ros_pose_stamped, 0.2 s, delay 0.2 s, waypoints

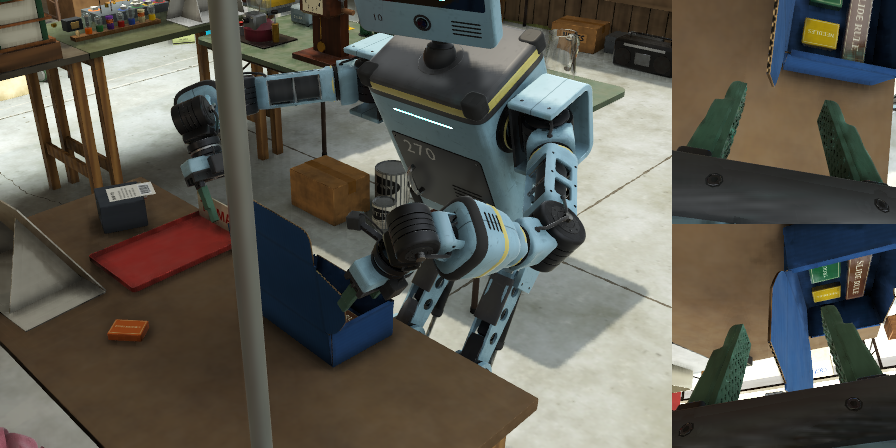R 599 -137 206, 8 57 -82, -100 9 -3, 55. L 620 271 204, -1 -57 -82, -100 7 -4, 55. Base. Camera 1394 1074 956, -59 -65 -48, -74 68 -2
right_pose: {position: {x: 0.5990, y: -0.1367, z: 0.2063}, orientation: {x: -0.646, y: 0.701, z: 0.191, w: 0.233}}
right_gripper: {position: 0.0549}
left_pose: {position: {x: 0.6202, y: 0.2705, z: 0.2036}, orientation: {x: 0.647, y: -0.702, z: 0.214, w: 0.204}}
left_gripper: {position: 0.0553}
base: {forward: 0.0000, left: 0.0000, turn_left: 0.000}

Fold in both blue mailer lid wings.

right_pose: {position: {x: 0.6037, y: -0.1113, z: 0.1713}, orientation: {x: -0.646, y: 0.701, z: 0.191, w: 0.233}}
left_pose: {position: {x: 0.6191, y: 0.2480, z: 0.1680}, orientation: {x: 0.648, y: -0.702, z: 0.215, w: 0.204}}
base: {forward: 0.0007, left: 0.0003, turn_left: 0.000}
